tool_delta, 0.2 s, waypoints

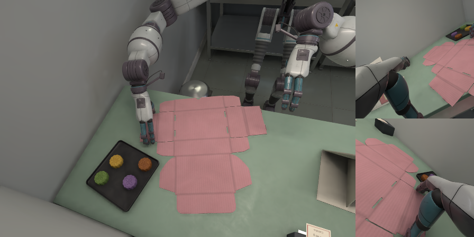R -221 760 490, -1 100 -2, 0 -2 -100, 119, tips 21 -22 148, 30 136 151, 5 141 151. L 314 628 506, -7 98 -20, 32 21 93, 119, tips 21 45 130, 30 -160 130, 6 -160 131. Base. Camera 1654, -11 82 56, 99 14 0

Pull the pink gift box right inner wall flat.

R499498505503500500500t500505502i500503497m500487503 L501499501500500500500t500500500i500500501m500500500 B500500500
